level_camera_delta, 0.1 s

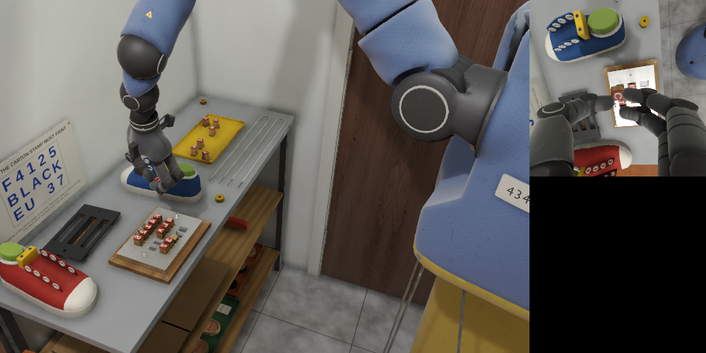R -249 692 884, -3 99 17, 82 12 -56, 9, tips 0 -17 159, 15 16 161, -15 13 159. Base. Camera 1670, 1 60 80, 100 -2 0

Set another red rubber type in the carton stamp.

R500513450502494500497t500502500i500498499m500500500
